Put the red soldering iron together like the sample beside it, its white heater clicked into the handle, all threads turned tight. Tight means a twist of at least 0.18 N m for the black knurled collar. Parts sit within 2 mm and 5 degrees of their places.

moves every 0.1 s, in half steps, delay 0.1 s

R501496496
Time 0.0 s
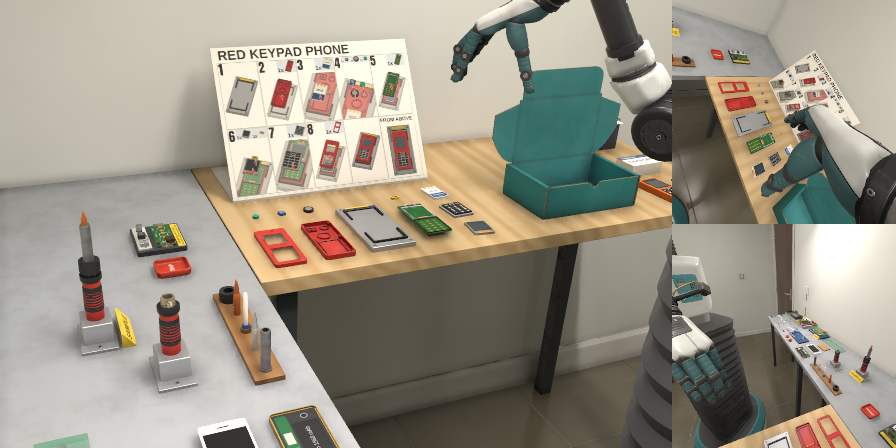C525 R563569540500600500413500549096t515488623i521606624m504606625r487607622l472604602e634581534

Rm500498500
Ri498500500m500481499r500489501l500498501
Ri496500500m500456485r500458494l502476507
Ri495500500m502445462r502437467l506446496
Rm502460457r503450448l507440468
Ri498500500m502483470l505462455
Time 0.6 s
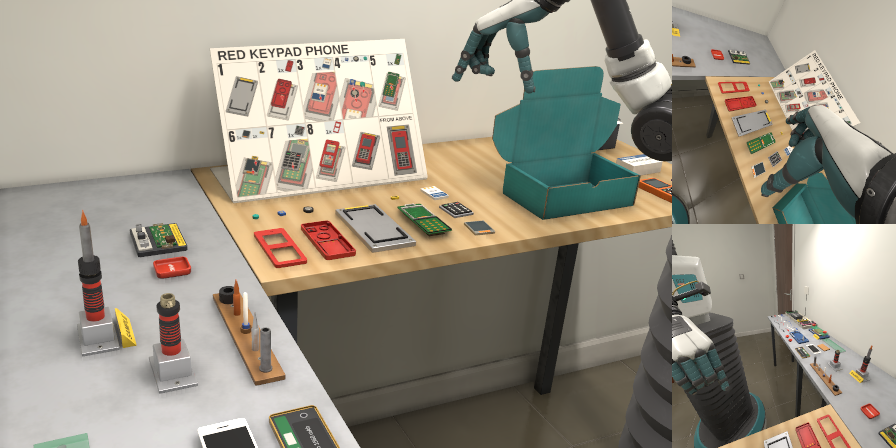C525 R564569540500600500413500549076t515488623i517605624m505552599r489549602l476561605e634581534

Rl501489465
Rm500499494l500500486
Rm500500495r500501495l500501494
B500500502
B501500509
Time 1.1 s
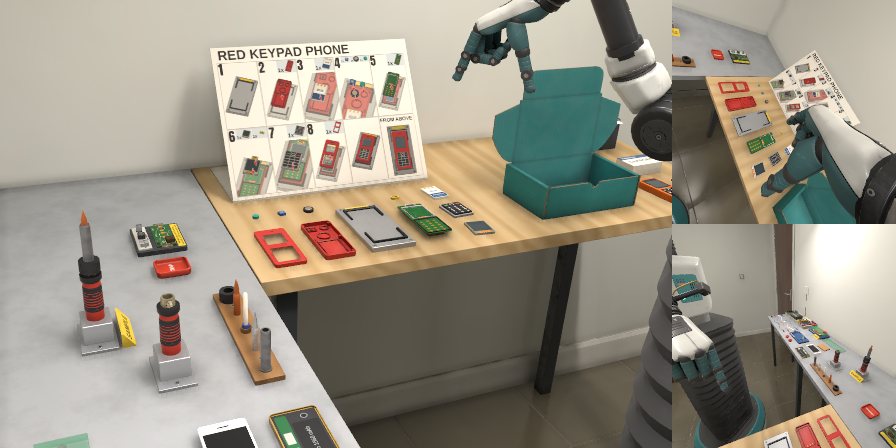C525 R564569540500600500413500549072t515488623i515605624m506543575r490540568l478538561e634581534

B503500518
R499498497 B505500528
B506500536
B507500545
B509500553
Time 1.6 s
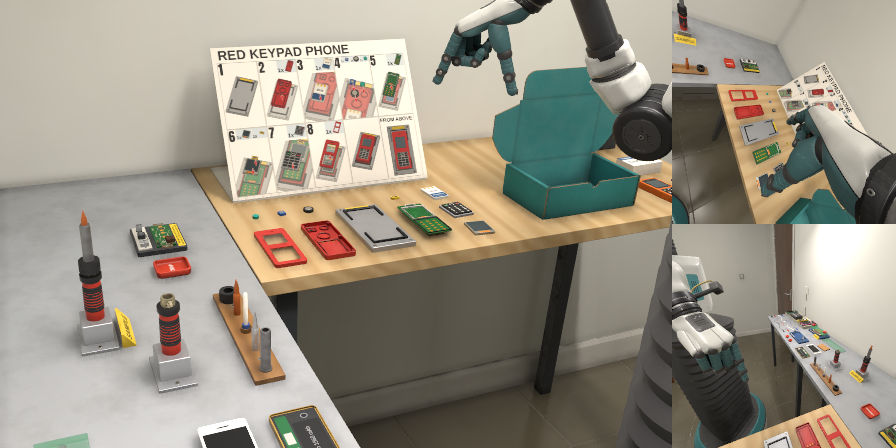C525 R554569534500600500409500541072t515488623i515606624m506543574r490540566l479539560e626581534

B510500560
B511500566
B511500573
B512501578
B513501581
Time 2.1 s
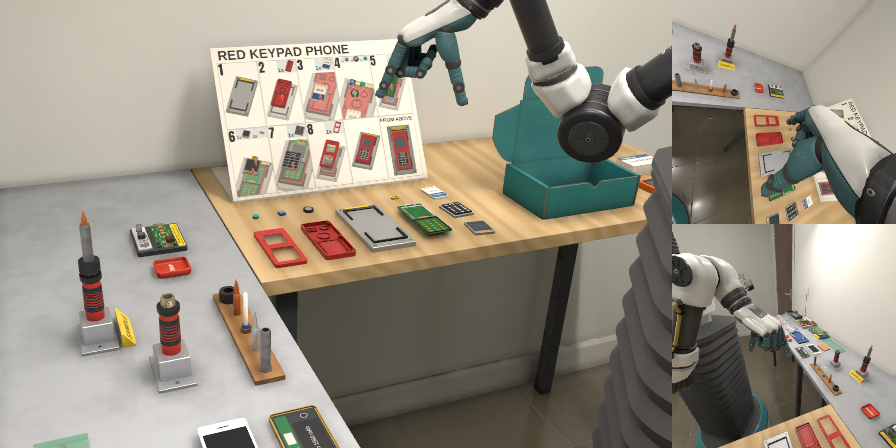C525 R533569516500600500402500522072t515488623i515606624m506543574r490540566l479539560e602581530

B514501583
B514500586
B514500586
B513500586
B513501585
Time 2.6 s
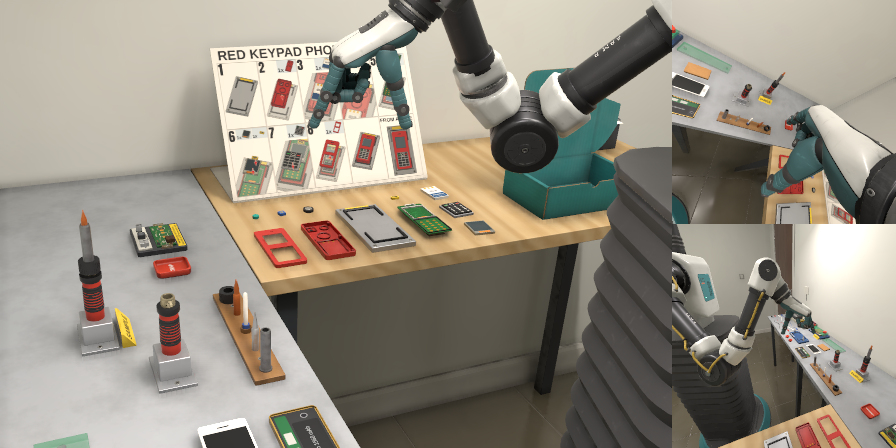C525 R509569478500600500401500488072t515488623i515606624m506543574r490540566l479539560e572581516

B513501582
B513501579
B512500574
B511500569
B510500563
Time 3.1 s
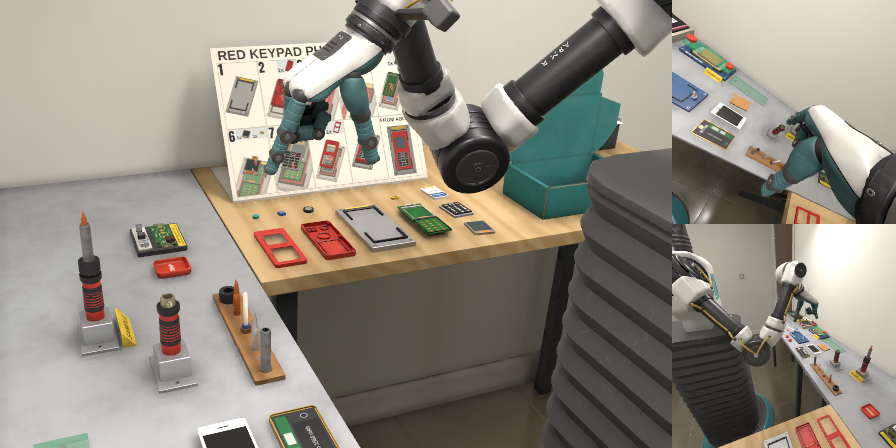C525 R499569441500600500408500461072t515488623i515606624m506543574r490540566l479539560e549581495

B509500556
B508500548
B507500541
B505500532
B503500523
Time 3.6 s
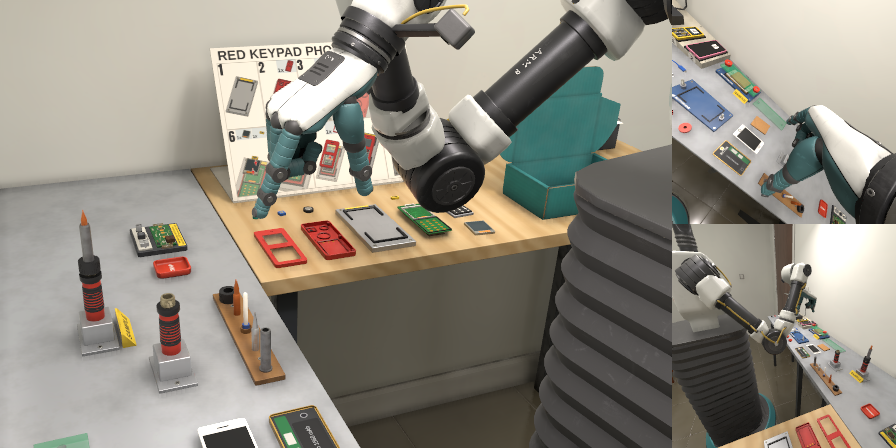C525 R498569419500600500416500446072t515488623i515606624m506543574r490540566l479539560e537581478

B502500513
hold
hold
hold
hold
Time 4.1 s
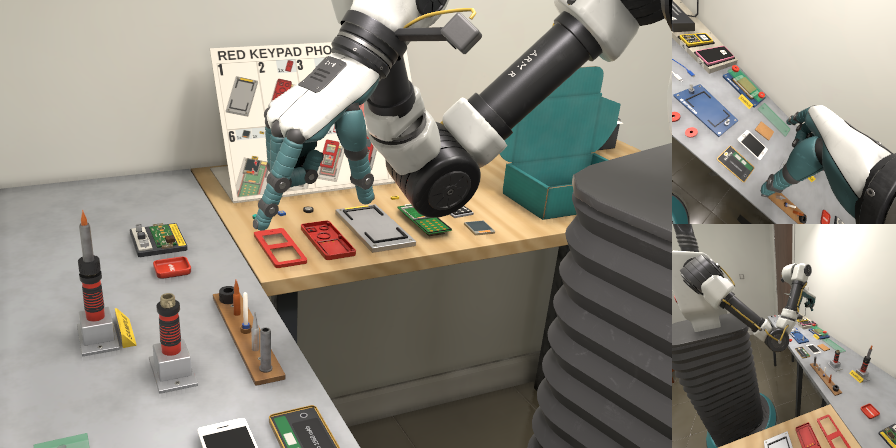C525 R499569413500600500418500442072t515488623i515606624m506543574r490540566l479539560e535581474

hold
R501500504t500509502i500492502
R499502508t500512501i500489501
R499502508t500513501i500487501
Rt500511500i500489500
Rt500511500i500488500
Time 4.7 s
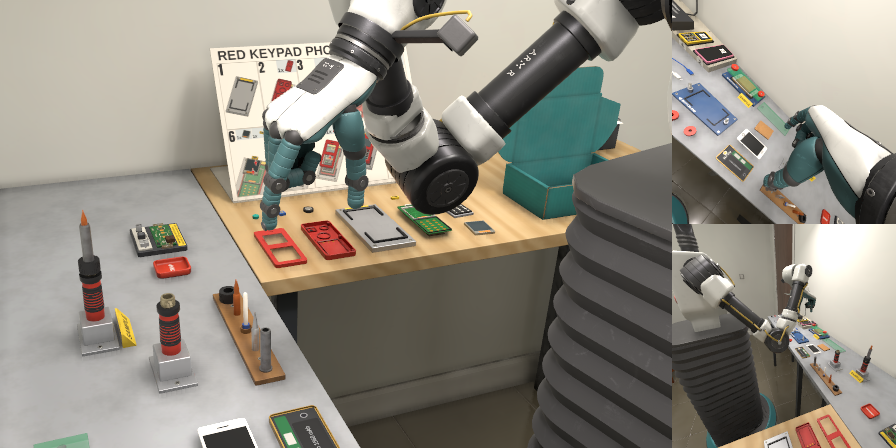C525 R498569414500600500418500442054t515500625i515594625m506543574r490540566l479539560e534581476

Rt500511500i500488500
Rt500511500i500488500
Rt500510500i500488500
Rt500509500i500488500
R504494499t500509500i500489500
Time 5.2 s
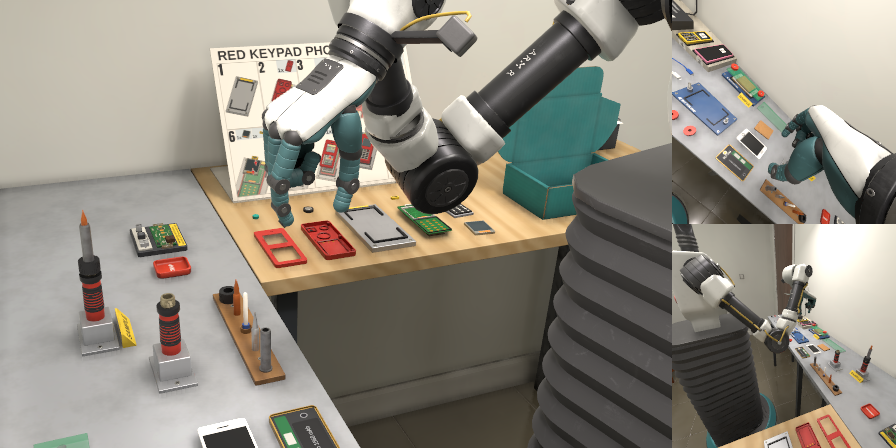C525 R498570414500600500418500442028t515516625i515575626m506543574r490540566l479539560e534581476

Rt500510500i500495500
R505494497t500502499i500496499
Rt501513496i502484495m500500498r500500498l500501498
Rt500503499i500497499m500501500r500500499l500501500
Rt501513497i501490497m500500498r500500498l501500499
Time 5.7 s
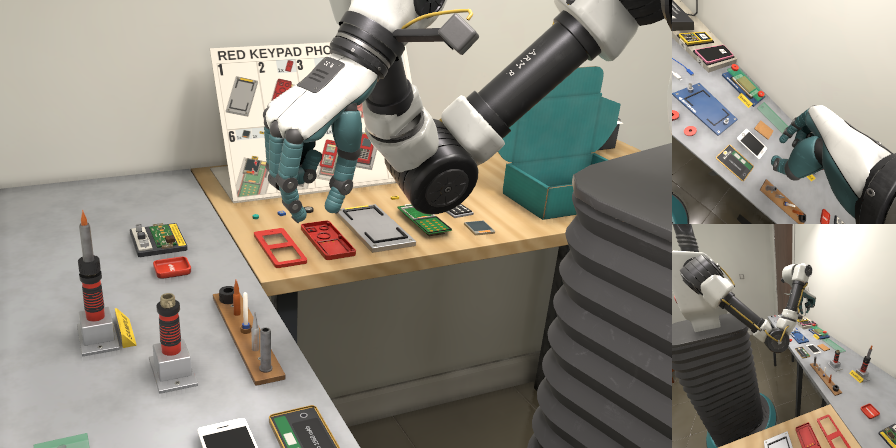C525 R499569414500600500418500442013t515526624i516564625m506543574r490540566l478539560e534581476

Rt502520493i503484493m500500497r500500497l501500497
Rt499497502i498506502m500500501r500500501l500500501
R505498497498500499500t499498502i498504502m500500501r500500501l500500501
R506498494496500499500t499490503i498512504m500500503r500500502
R507498490492498499500i499507501r500500501l500500501
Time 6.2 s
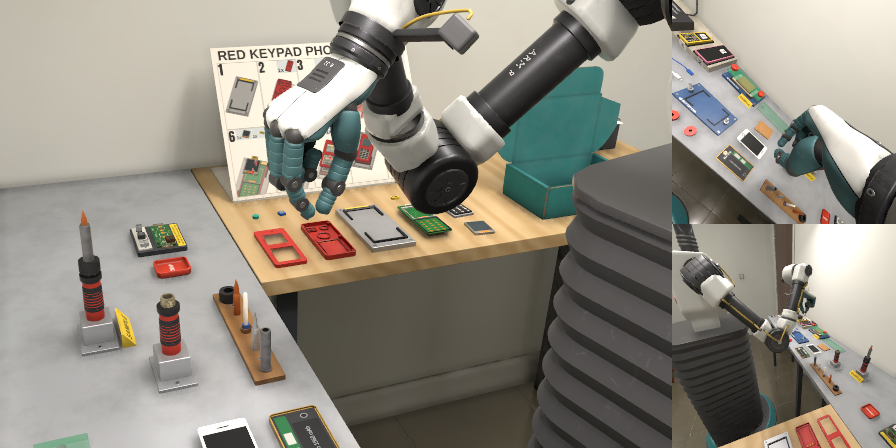C525 R499569414500600500418500442000t516537622i517555623m506544573r490540564l479539558e534581476

R509498486490498499500i499506501
R512498483486498498500
R516498478483498494500
R519498475479496493500
R519496473475496492500
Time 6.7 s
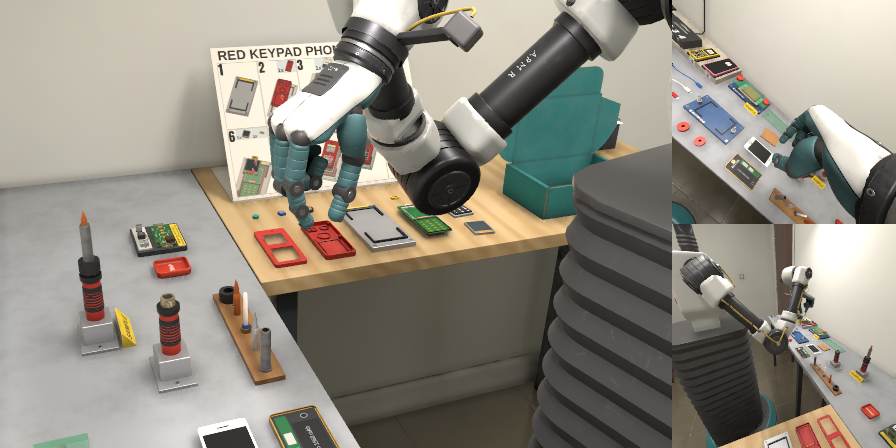C525 R501569410503599489419496441009t515530624i515564625m506544575r490540566l478539560e536582478

R524494470472496489500
R529492467467498485500
R534486467464498482500
R538482468461498479500
R540476469458498474500
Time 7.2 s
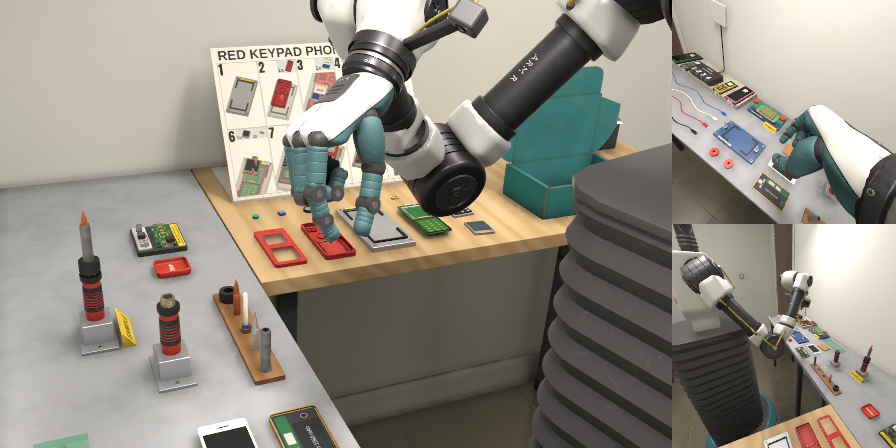C525 R507568401514592465420489441009t515530624i515564625m506544575r490540566l478539560e539585483

R541470469455498469500
R542462474453500464500
R542454480451500457500
R540448488448502452500
R533440494448502445500
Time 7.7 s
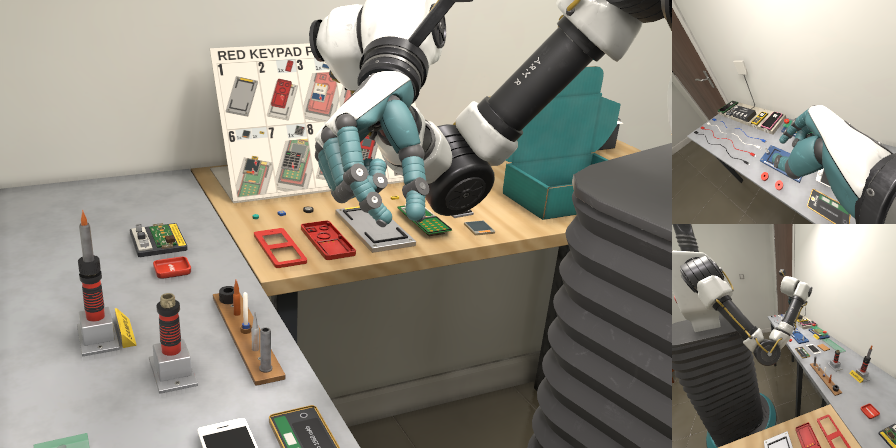C525 R517561394534569436418489444009t515530624i515564625m506544575r490540566l478539560e543587490

R524434504446504439500
R513430513446504434500
R499428523446506428500
R483428532445506423500
R465432543444506419500
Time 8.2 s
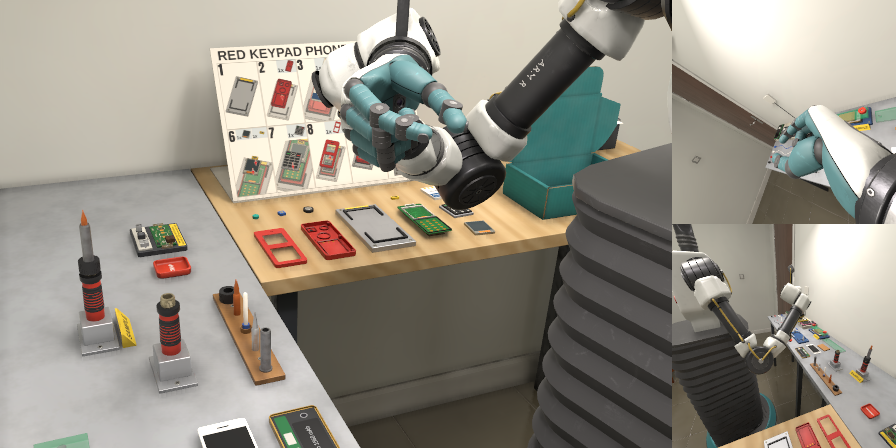C525 R523542394553509416415509448009t515530624i515564625m506544575r490540566l478539560e549589500

R447440552446508413500
R432452562445510409500
R416466572445512404500
R403484580443512402500
R395500586440512399500
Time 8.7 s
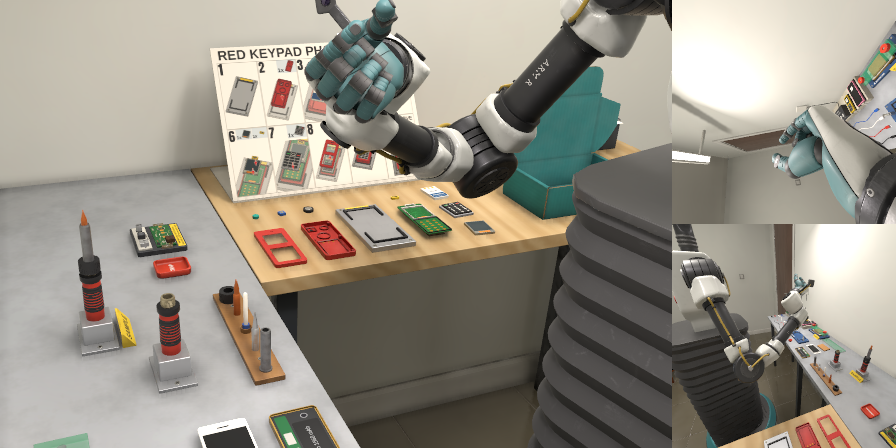C525 R506524410518432429434545440009t515530624i515564625m506544575r490540566l478539560e555589510

R389522590437514396500
R388546592435516395500
R394568594434518397500
R405590593434520397500e518490529
R418610591434524399500
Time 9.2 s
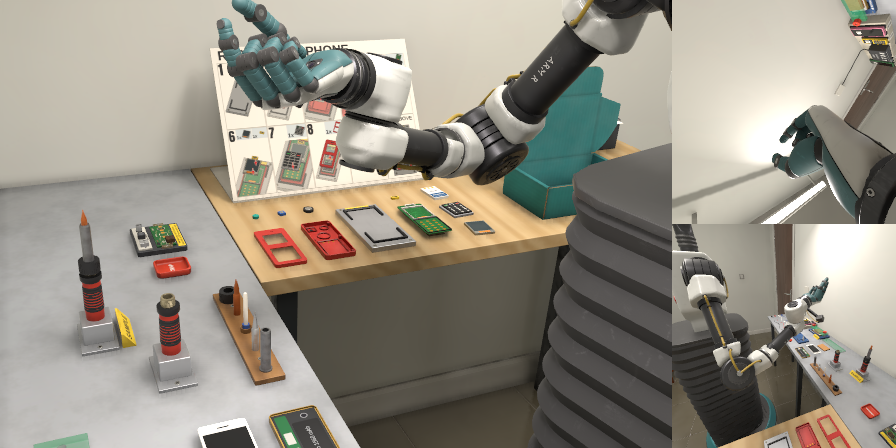C525 R478530433448420469469551420009t515530624i515564625m506544575r490540566l478539560e561587518

R436626589435528401500
R456638585438532404500
R475646582442538408500
R494646576442542412500
R513636565446544420500
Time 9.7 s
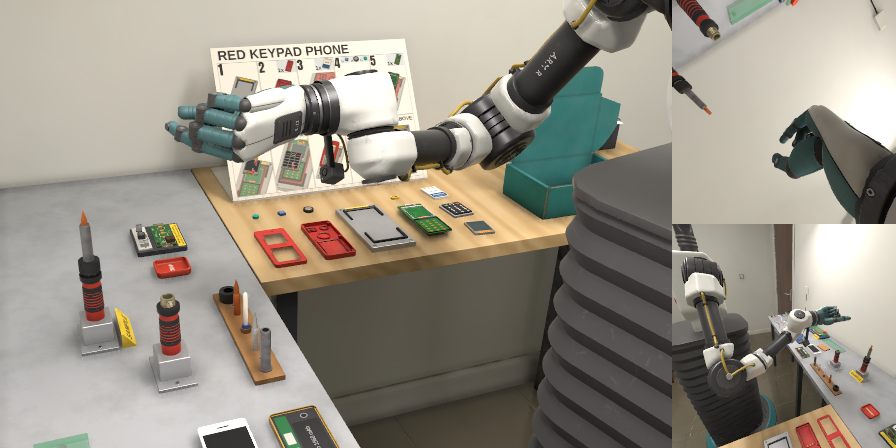C525 R458568461402496521479517404009t515530624i515564625m506544575r490540566l478539560e564584526

R523620552449544425500
R528596536452542434500
R527572521453540443500
R525552508455538452500
R521536499457536457500
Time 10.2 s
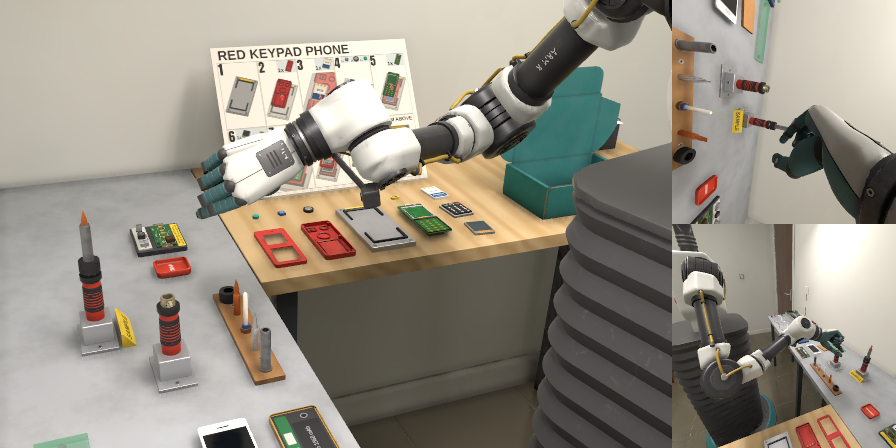C525 R465599474434565538448497414009t515530624i515564625m506544575r490540566l478539560e565581530

R520524492460534462500
R516516488464532467500
R513510485467530472500
R512504483471526474500
R512500483472524476500
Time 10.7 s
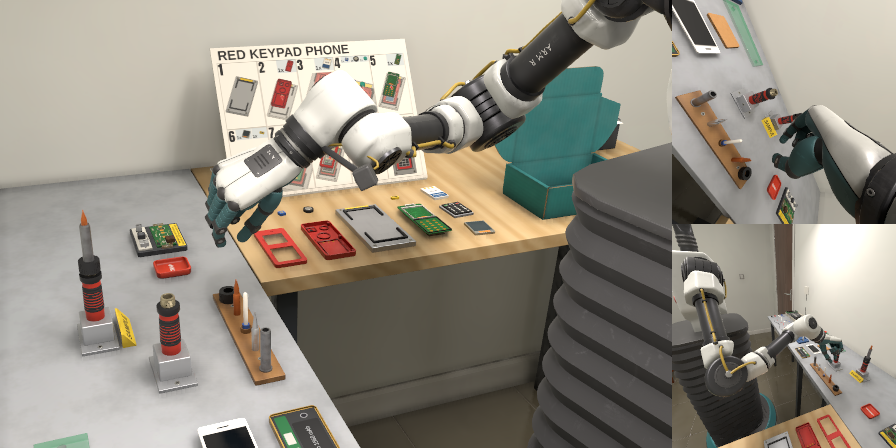C525 R470608472469592525424492436009t515530624i515564625m506544575r490540566l478539560e560579530

R512500483476522477500
R509498486479520481500
R509496486483518482500
R508496488484516484500
R507496490487514487500
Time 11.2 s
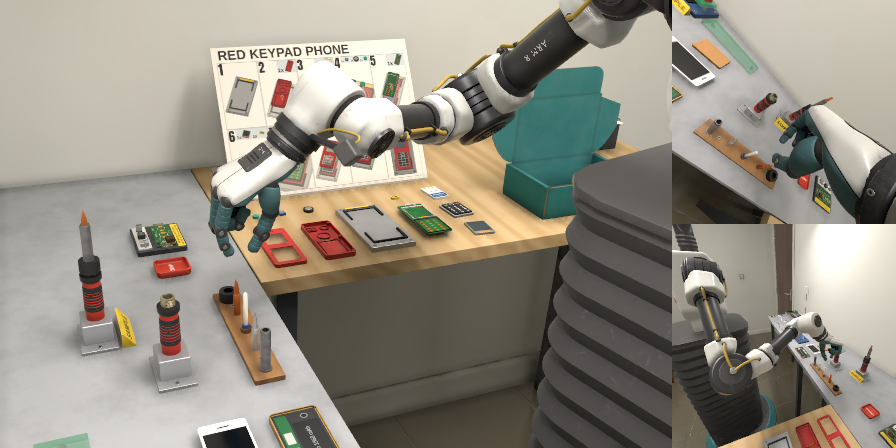C525 R474608468491599508412496453009t515530624i515564625m506544575r490540566l478539560e557576531

R505496491490512491500
R504496493492508493500
R504498495496506494500
R503498497
hold
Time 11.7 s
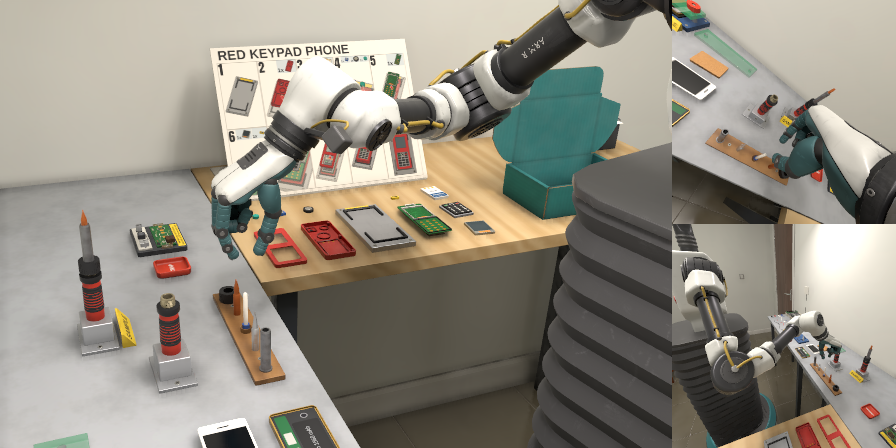C525 R475608466499600500408499461009t515530624i515564625m506544575r490540566l478539560e555575531

hold
hold
hold
R499498496
hold
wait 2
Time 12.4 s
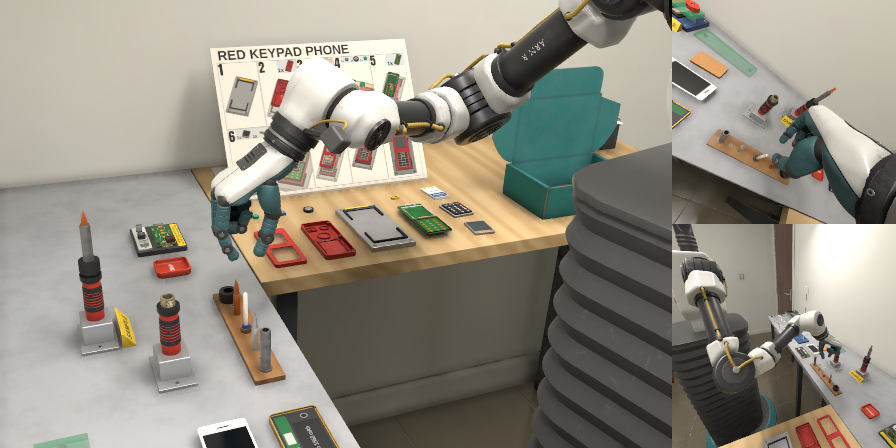C525 R475608466500600500407500462009t515530624i515564625m506544575r490540566l478539560e555576530

R500516500
R497534501
R497550503
R497550503500498500500
R499548502
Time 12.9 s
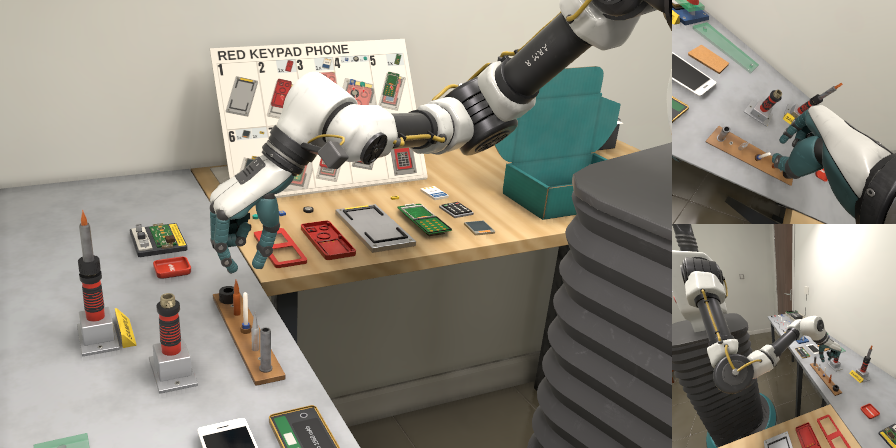C525 R475613466500600500407500462009t515530624i515564625m506544575r490540566l478539560e558580527

R500542500
R501534498
R501528498
R501516498
hold
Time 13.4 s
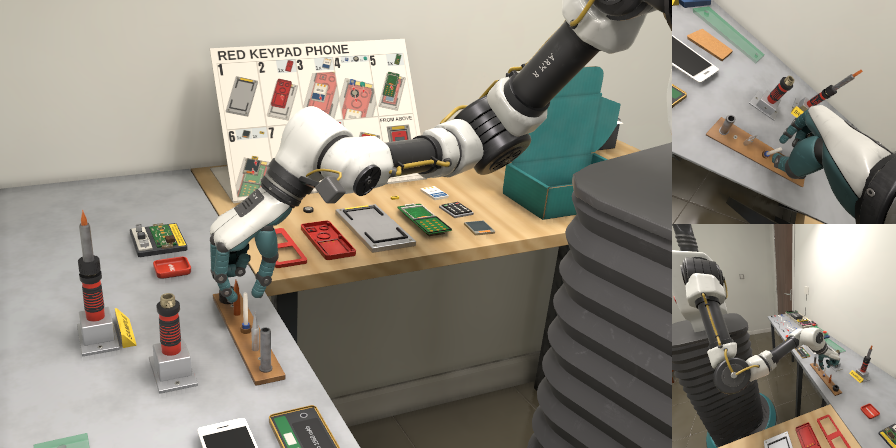C525 R474625467500600500408500461009t515530624i515564625m506544575r490540566l478539560e562585522

hold
hold
Rt500505500i500496500
hold
Ri501496500
Rt500504500i501496500
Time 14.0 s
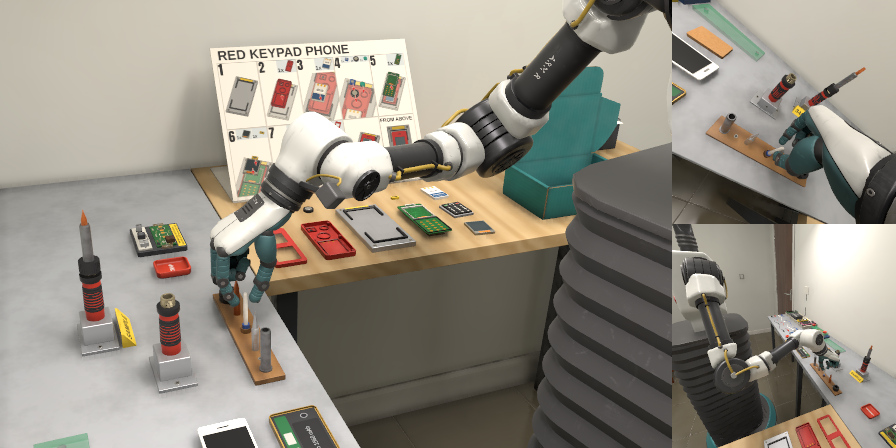C525 R474626467500600500408500461004t515534624i516560625m506544575r490540566l478539560e563586522

Ri500496500
Rt500503500i500496500
Rt499504500i500496500
Ri501495500
Rt500502499i500497499m500500499
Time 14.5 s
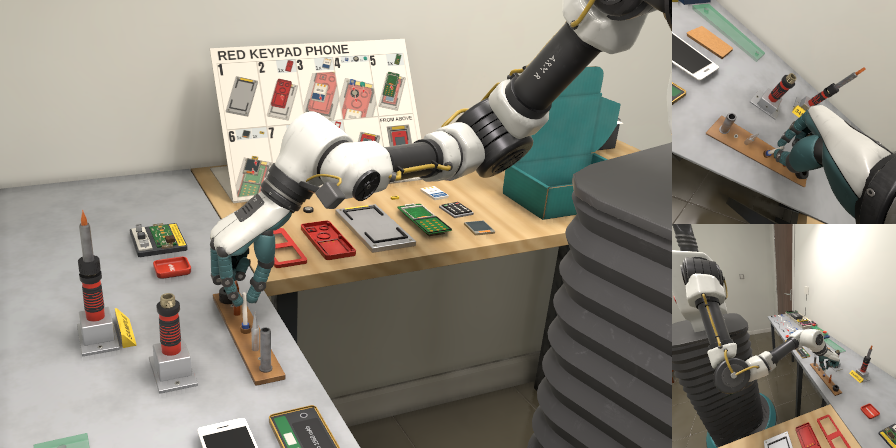C525 R474626467500600500408500461000t515537624i516556626m506544575r490540566l478539560e563586522

Rt501505498i501495498m500500497r500500498l501500497
R501488498r500500497
R501468496t501507498i501494498m500500497r500500497
R495446490m500500497r500500497l500500498
R482432477m500500497r500500497l500500498
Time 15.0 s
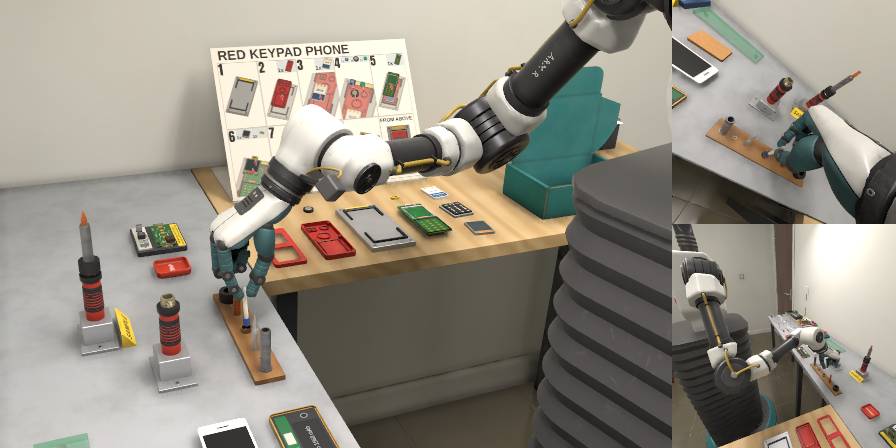C525 R474623467500600500408500461000t515538624i516555625m506544571r490540563l479539557e562585523

R466424462m500500497l500500498
R454422447t501504499i501495499r500501498l500501498
R448422441l500501499
R448424441
R449436442r499501500
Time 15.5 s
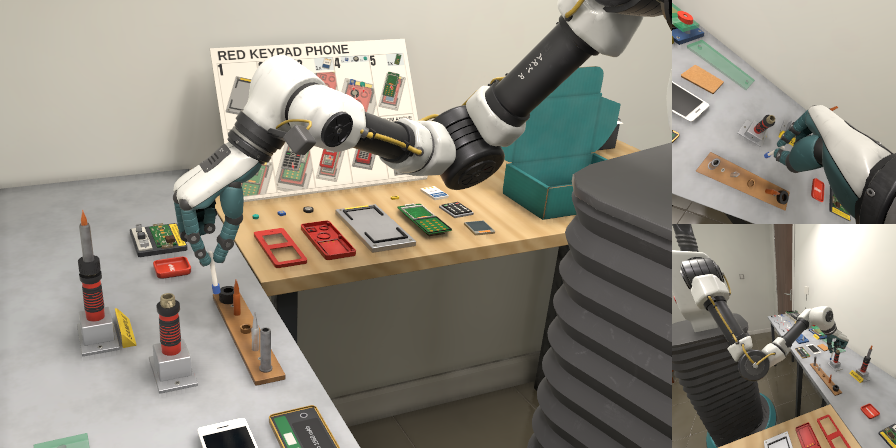C525 R464604456500600500408500461000t516538624i517555626m506544568r491541560l479540554e550586509

R453456445
R460482454
R472504468
R485512482
R496506492
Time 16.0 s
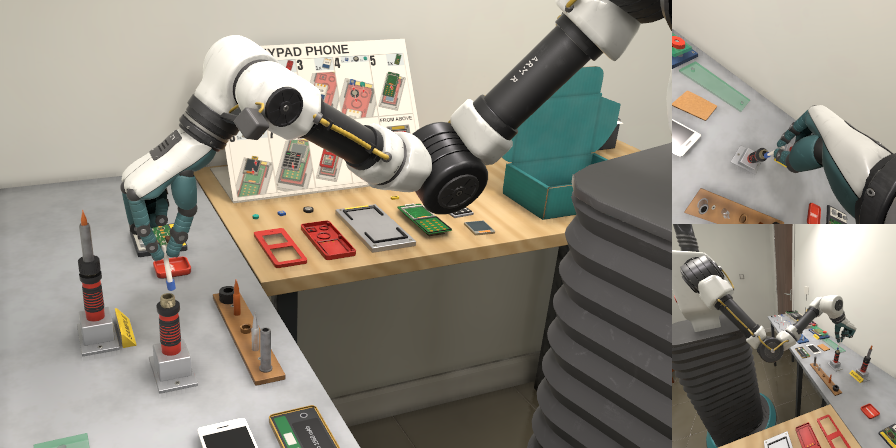C525 R454599445501600500408501461000t516538624i517555626m506544568r490541560l478540554e540586486

hold
hold
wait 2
R504496501
hold
hold
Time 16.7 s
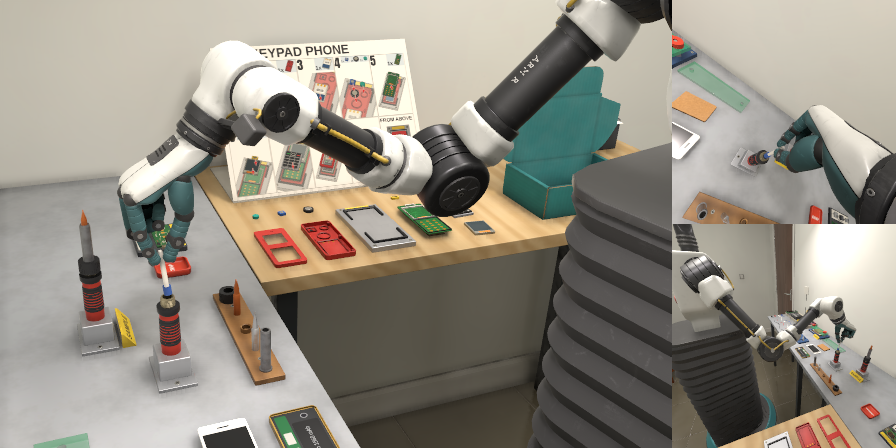C525 R453599444500600500408500461000t516538624i517555626m506544568r490541560l478540554e540586485

hold
hold
R501496498
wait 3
R502500501
R502504501
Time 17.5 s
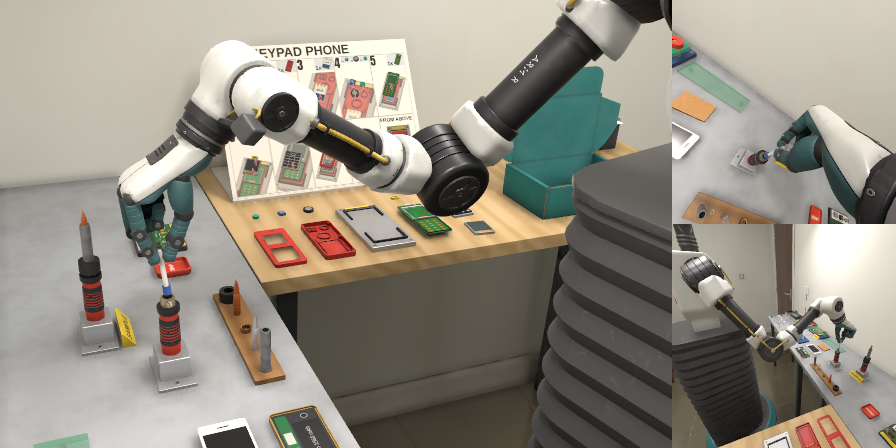C525 R453599444500600500408500461000t516538624i517555626m506544568r490541560l478540554e540586485

R502508501
R504510499
R506510500
R508508501
R508502501
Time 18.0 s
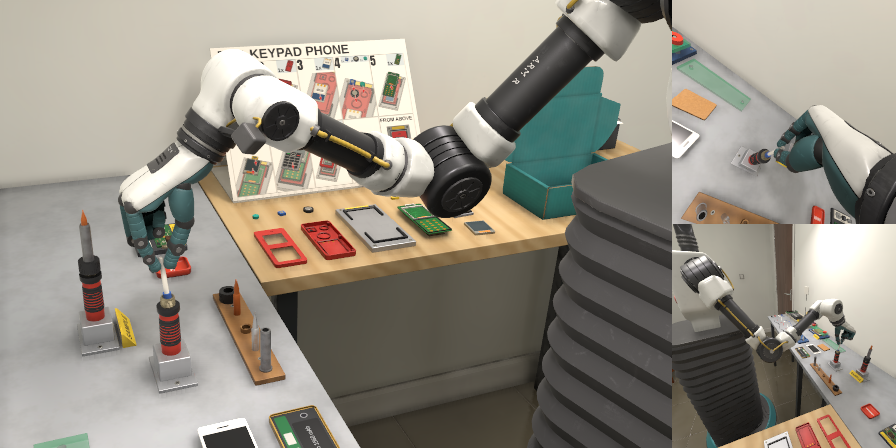C525 R453602445500600500408500461000t516538624i517555626m506544568r490541560l478540554e541586485

hold
hold
hold
Rt501502499i500498499
Rt500501500i500500501
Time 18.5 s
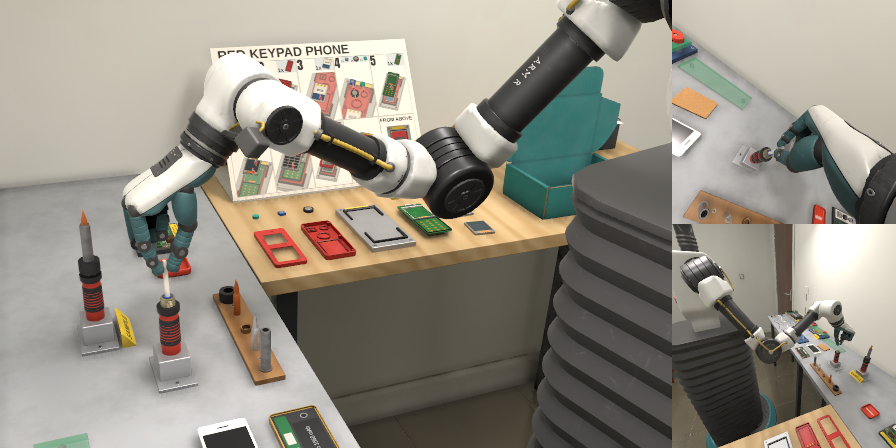C525 R454603445500600500408500461000t516538624i517555626m506544568r490541560l478540554e542587486

Rt500498500i500502500
Rt500496500i500504500
Rt500491500i499509499m500500502r500500502l500500501
Rt500493500m500499503r500499503l500500502
Rt499497500i499505500m500499504r500498503
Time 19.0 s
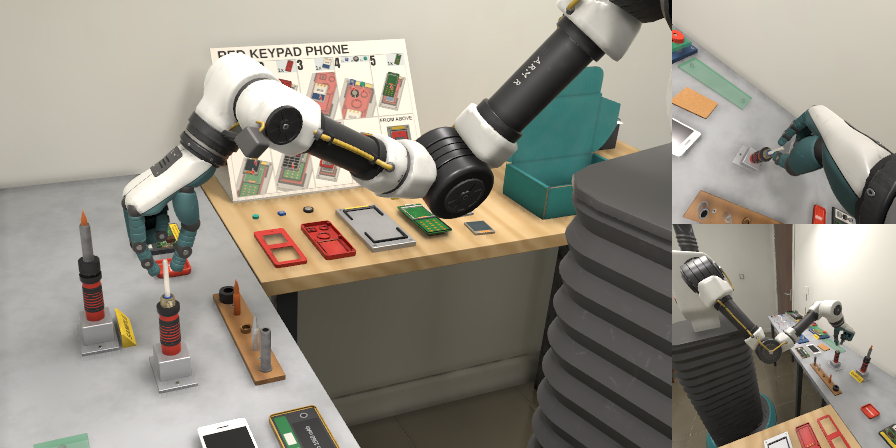C525 R454603445500600500408500461006t516531624i516561626m506544569r490541561l478540555e542587486

Rm500499503r500499503l500500502
R502488501m500500502
R502470501m500500502r500500502l500500502
R496462494m500501502r500500502
R485468487
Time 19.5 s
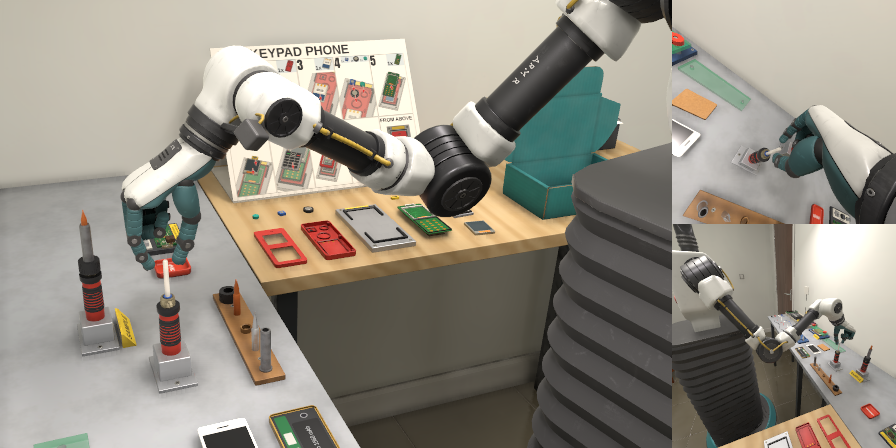C525 R454601445500600500408500461009t515530624i515564626m506543573r490540564l478540557e541586486

R482486486
R487504489l501499501
R495516496
R500516500
R504516501
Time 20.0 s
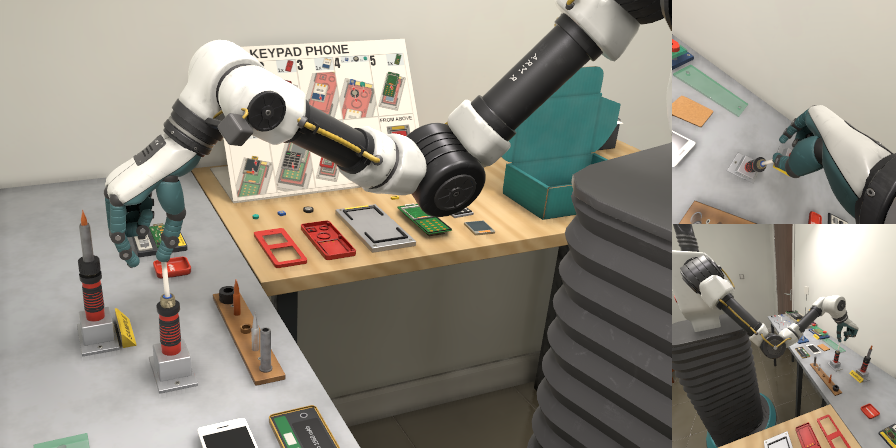C525 R450599442500600500408500461008t515531624i515564626m506543574r490540566l479539559e538584481

R504522499t501498501
R504524499t501496501
Rt501497501
hold
hold
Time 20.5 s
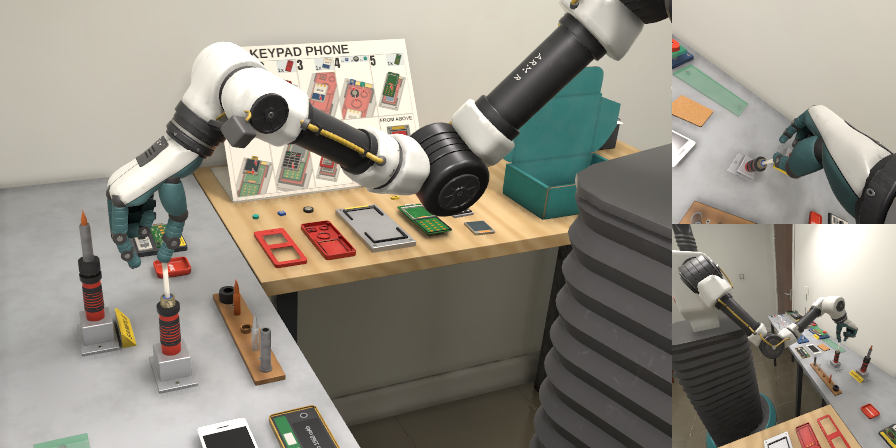C525 R450599443499600500408499461008t515531624i515564626m506543574r490540566l479539559e538584481

R502502501t501495501i500501499
R506484506t501495501
R519476533t501494502
R539480563t500499500
R551512582t499502500
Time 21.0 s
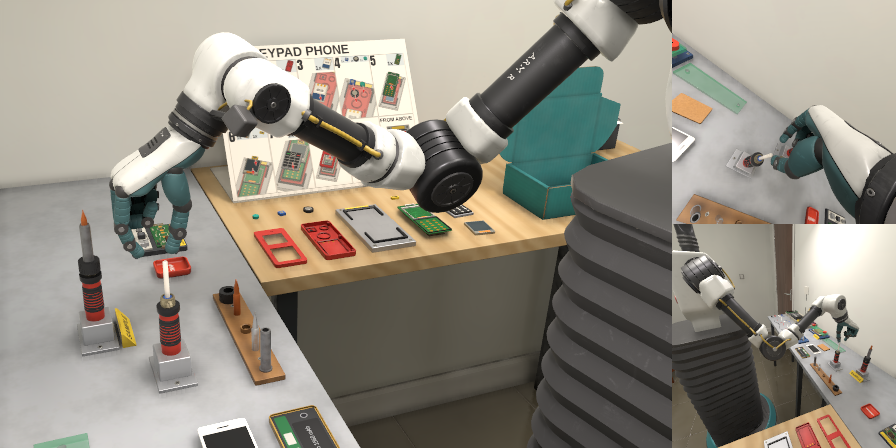C525 R452597447500600500408501461014t516525625i516565625m506544574r490540566l479539559e538584485

R553538584t499503499
R549556581
R549560577
R548564574
R542564570
